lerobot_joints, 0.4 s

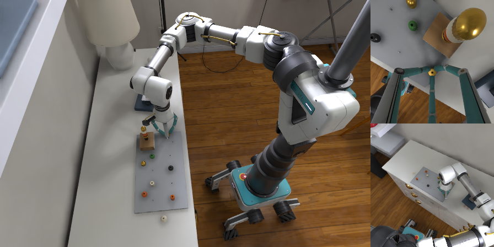R joints 84 55 -83 108 -97 90 -33, 483 -199 820, 0 0 -100, -7 -100 0, 16, tips 0 -11 199, 11 6 199, -17 10 199. Torso joints 280. Camera 533 337 1689, -14 -54 -83, -96 26 -1
{"j1.pos": 84.0, "j2.pos": 54.6, "j3.pos": -83.3, "j4.pos": 107.6, "j5.pos": -97.5, "j6.pos": 89.7, "j7.pos": -33.3, "grip.pos": 9, "thumb_x.pos": 0.0, "thumb_y.pos": -11.3, "thumb_z.pos": 198.6, "index_x.pos": 10.7, "index_y.pos": 5.7, "index_z.pos": 198.8, "middle_x.pos": -17.2, "middle_y.pos": 9.7, "middle_z.pos": 199.4, "t1.pos": 279.5}

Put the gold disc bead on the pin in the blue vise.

{"j1.pos": 88.5, "j2.pos": 56.4, "j3.pos": -81.6, "j4.pos": 107.9, "j5.pos": -93.3, "j6.pos": 93.8, "j7.pos": -35.0, "grip.pos": 1, "thumb_x.pos": 0.0, "thumb_y.pos": -3.0, "thumb_z.pos": 195.9, "index_x.pos": -1.5, "index_y.pos": -1.2, "index_z.pos": 194.2, "middle_x.pos": -2.1, "middle_y.pos": 1.2, "middle_z.pos": 194.6, "t1.pos": 279.8}
